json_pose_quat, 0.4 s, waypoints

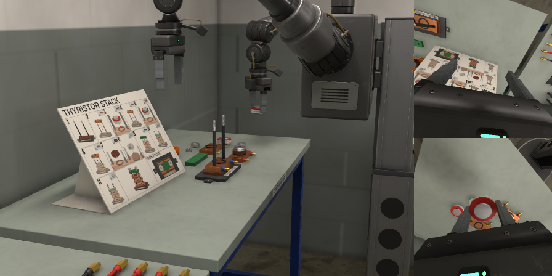R 374 -361 156, 0 -1 -100, -77 64 0, 54. L 449 311 328, 0 0 -100, 0 100 0, 110. Base. Camera -77 1575 487, 31 -92 -22, -95 -32 0
{"right": {"position": [0.374, -0.361, 0.156], "rotation": [0.001, 0.422, -0.907, 0.003], "gripper": 0.054}, "left": {"position": [0.449, 0.311, 0.328], "rotation": [0.001, 0.000, -1.000, 0.000], "gripper": 0.110}, "base": [0.000, 0.000, 0.000]}

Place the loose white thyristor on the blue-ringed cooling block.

{"right": {"position": [0.390, -0.222, 0.221], "rotation": [0.000, 0.422, -0.906, 0.001], "gripper": 0.044}, "left": {"rotation": [0.000, 0.000, -1.000, 0.000]}}
